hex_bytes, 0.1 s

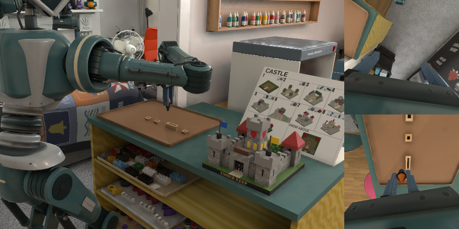R -7 394 1275, 0 100 0, 51 0 86, 23. L -493 220 1604, 0 100 0, -93 0 38, 110. Base. Camera 1322, 1 33 94, 100 -2 0

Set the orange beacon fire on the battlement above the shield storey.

6E07BA7AC80880D828D85800800800800800800000800800800
